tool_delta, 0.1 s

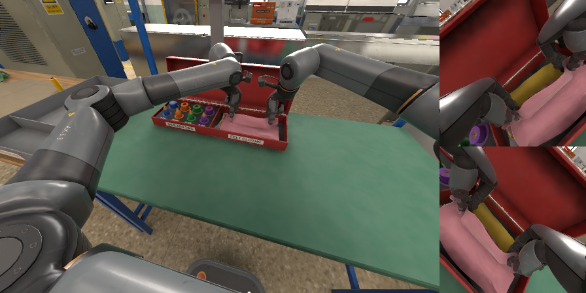R 202 347 483, -3 97 -26, 13 26 96, 0, tips 16 42 122, 24 53 124, 6 52 124, -14 43 57. L 56 348 536, -6 97 -25, -41 -25 -87, 0, tips 16 -40 124, 24 -51 125, 6 -50 124, -14 -43 56. Base. Head 14 46. Camera 421, 0 72 70, 100 0 0

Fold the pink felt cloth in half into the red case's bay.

R500507504503500500500t506533481i498480490m500484490r500500500 L499495503497500500500t507458476i498523489m500517489r500500500 B500500500
